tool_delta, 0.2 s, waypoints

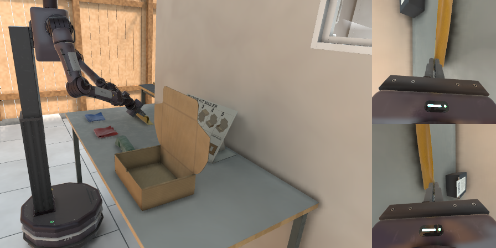R -259 584 1731, 49 63 59, 56 -75 34, 2. L -365 583 1908, 75 63 17, -56 76 -34, 3. Base. Camera 1461, 2 34 94, 100 -6 0

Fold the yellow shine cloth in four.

R503470497497500499498 L499530496497501499503 B500500500
